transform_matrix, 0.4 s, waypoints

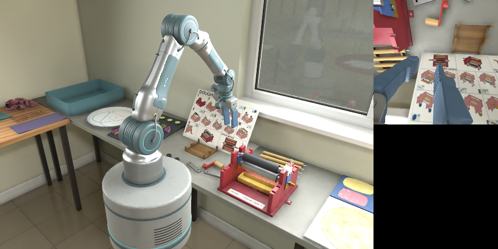R 161 -526 207, 0 -16 -99, 100 4 -1, 39. Base. Camera -867 360 838, 77 -48 -43, -53 -85 0
matrix: -0.039 0.999 0.000 0.161 0.986 0.038 -0.163 -0.526 -0.163 -0.006 -0.987 0.207; gripper: 0.039
base: 0.000 0.000 0.000

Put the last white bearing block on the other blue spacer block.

matrix: -0.192 0.981 0.011 0.181 0.968 0.191 -0.165 -0.527 -0.164 -0.022 -0.986 0.189
base: -0.001 0.000 0.000
